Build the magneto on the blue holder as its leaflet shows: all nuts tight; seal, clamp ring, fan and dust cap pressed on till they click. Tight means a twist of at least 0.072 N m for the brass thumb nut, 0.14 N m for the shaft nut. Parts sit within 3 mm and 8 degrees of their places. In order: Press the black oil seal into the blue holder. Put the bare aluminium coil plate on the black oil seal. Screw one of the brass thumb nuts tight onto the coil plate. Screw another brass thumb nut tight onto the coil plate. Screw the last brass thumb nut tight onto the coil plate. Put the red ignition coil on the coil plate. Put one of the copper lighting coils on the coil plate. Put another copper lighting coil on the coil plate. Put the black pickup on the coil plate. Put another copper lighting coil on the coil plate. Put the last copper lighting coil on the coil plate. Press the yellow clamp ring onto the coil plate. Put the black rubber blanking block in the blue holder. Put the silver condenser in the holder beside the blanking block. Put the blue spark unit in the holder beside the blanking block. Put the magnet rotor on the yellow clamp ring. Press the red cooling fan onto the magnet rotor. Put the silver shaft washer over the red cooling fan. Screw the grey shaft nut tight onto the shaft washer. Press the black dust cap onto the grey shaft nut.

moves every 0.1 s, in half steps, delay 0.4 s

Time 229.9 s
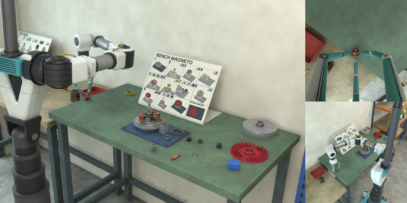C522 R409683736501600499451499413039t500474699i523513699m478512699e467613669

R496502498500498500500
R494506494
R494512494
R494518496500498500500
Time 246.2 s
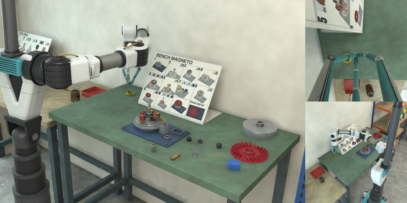C522 R471670743500600500407500462008t500489700i509505700m491505699e483605656

R493560542
R497534520
hold
hold
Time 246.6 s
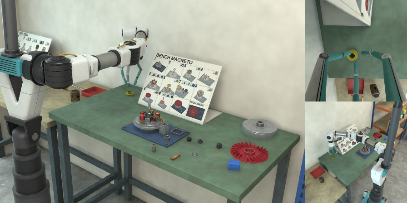C522 R470677754499600499407499463042t500472700i524514700m476514699e473607665

hold
hold
R494506496t500504500i497498500m503498500
R492516496t500505500i496498500m504498500
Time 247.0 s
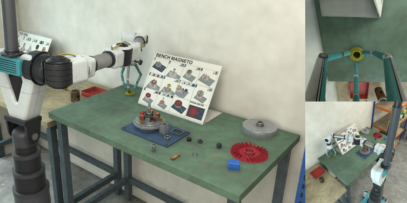C522 R470685760500600500407500462045t500471700i525514700m475514699e466611670

R492522496t500505500i496498500m504498500
R494522496t500505500i496498500m504498500
R496514498t500505500i496498500m504498500
R496506498t500505500i496498500m504498500
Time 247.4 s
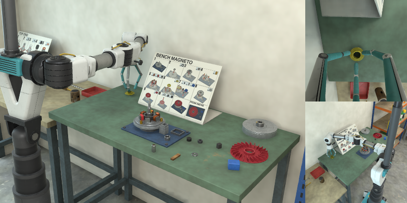C522 R470685760500600500407500462041t500473700i524513699m476514699e466611670

Rt500501500i499500500m499500500
Rt500504498i495497498m505497498
Rt500509497i490494497m510494497
Rt500512496i486491495m514491495
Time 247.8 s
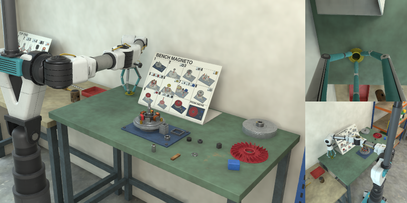C522 R469689759500600500407500463031t500479700i519511700m480512699e466613670

Rt500507498i492495497m508495498
hold
Rt500502500i496498499m503498499
R498502498t500497500i501501500m499501500
Rt500491501i507504501m494504501
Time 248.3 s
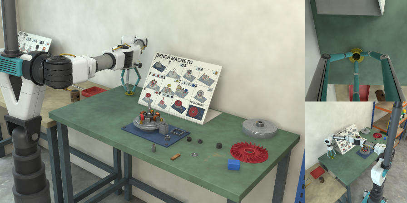C522 R469689759500600500407500463026t500481699i517510699m483510698e466613670

R496504498t500489502i509505502m492505502
Rt500488502i510506502m491506502
Rt500491502i504503501m495503501
Rt500498500
Rt500501500
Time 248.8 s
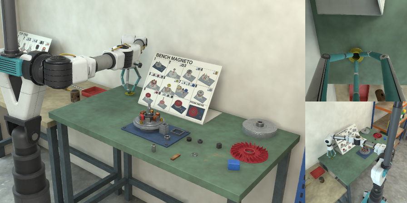C522 R469689759500600500407500462027t500481698i518510698m482510698e466613670

hold
Rt500502500
Rt500503500i497498500m501499501
Rt500505500i495497500m503498500
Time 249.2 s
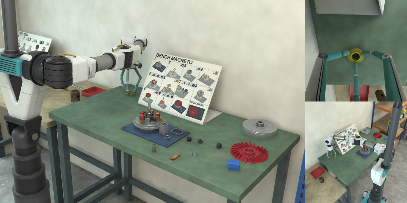C522 R469689759500600500407500463043t500472700i524514700m477514699e466613669

Rt500501500m504498500
Ri499500500m505497500
Ri500499499m504497500
R498498500m504497500
Rm505497500
Rt500504499i495497499m504498499
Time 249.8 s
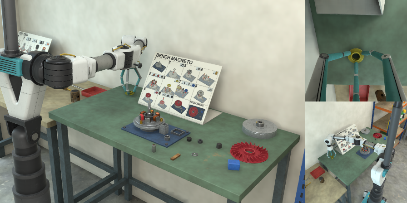C522 R469689759500600500407500463040t500473700i523514700m478513699e466613669

Rt500508498i490494497m508495497
Rt500511497i485492496m512493495
Rt500507498i492495498m508495497
Ri493496498
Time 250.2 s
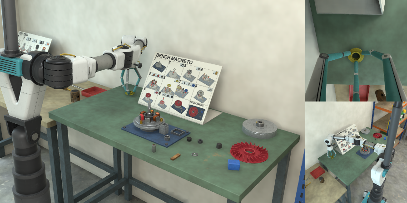C522 R469689760500600500407500462036t500473700i523513699m482510700e466613670

Ri493496498
Ri492496498
Rm508495497
Ri492495497
Ri491495497m509495497
R496480492t500507498m509494497
R499448482
R503414458t500504499i495497499m506496498
R507396422t500503500i496498500m503498500
